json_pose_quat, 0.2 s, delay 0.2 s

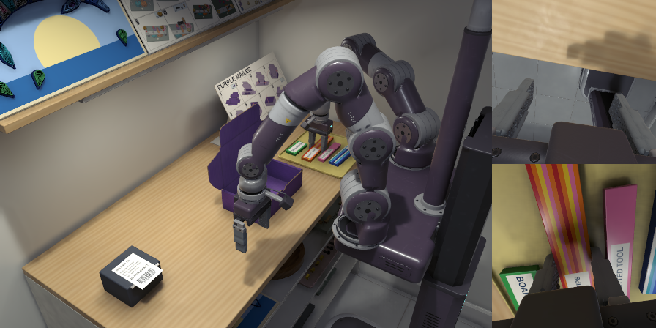R 453 -367 18, 0 0 -100, -100 -1 0, 40. L 287 323 176, 0 1 -100, 1 -100 -1, 94. Base. Camera -198 1006 962, 49 -67 -56, -82 -57 -3
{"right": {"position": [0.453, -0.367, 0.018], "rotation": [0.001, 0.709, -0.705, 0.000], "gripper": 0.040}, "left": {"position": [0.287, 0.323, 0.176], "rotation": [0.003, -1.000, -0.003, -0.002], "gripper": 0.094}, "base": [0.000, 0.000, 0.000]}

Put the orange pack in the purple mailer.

{"right": {"position": [0.450, -0.347, 0.090], "rotation": [0.000, 0.709, -0.705, 0.002], "gripper": 0.030}}
